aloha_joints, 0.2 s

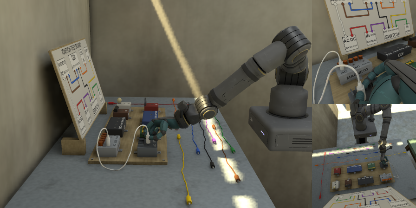R joints -74 60 -51 111 25 -18 99, 572 196 67, 61 50 -62, 64 -77 1, 3, tips 15 27 91, 16 48 92, 6 38 53. Torso joints 522. Base. Camera 536 1273 470, 1 -97 -26, -100 -1 1
[-1.287, 1.044, -0.895, 1.941, 0.438, -0.311, 1.728, 0.04, 0.015, 0.027, 0.091, 0.016, 0.048, 0.092, 0.006, 0.038, 0.053, 0.522, 0.000, 0.000, 0.000]

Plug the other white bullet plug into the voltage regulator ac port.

[-1.286, 1.048, -0.894, 1.939, 0.440, -0.312, 1.728, 0.00, 0.018, 0.047, 0.078, 0.020, 0.029, 0.078, 0.006, 0.038, 0.053, 0.522, 0.000, 0.000, 0.000]
